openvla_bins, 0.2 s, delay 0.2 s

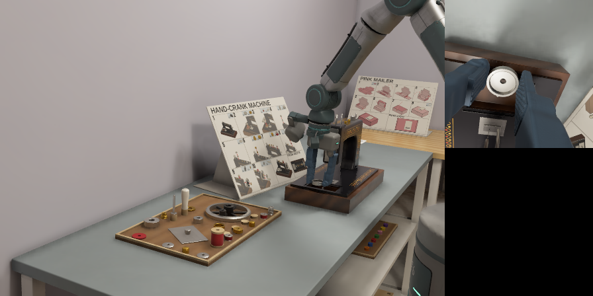R 265 92 1595, -8 95 29, -82 -23 52, 37. Base. Camera 521, 5 -97 -23

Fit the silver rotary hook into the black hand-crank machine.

130 128 131 128 128 128 98 128 128 128
